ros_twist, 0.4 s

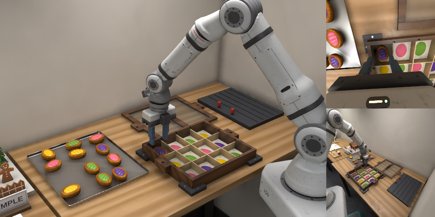R 409 -392 76, 0 0 -100, -93 -37 0, 47. Base. Camera 763 860 869, -25 -85 -46, -96 28 1

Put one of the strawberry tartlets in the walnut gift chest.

twist: {linear: {x: 0.161, y: -0.004, z: 0.020}, angular: {x: 0.00, y: 0.00, z: -0.09}}
gripper: {position: 0.051}
cmd_vel: {linear: {x: 0.000, y: 0.000}, angular: {z: 0.000}}
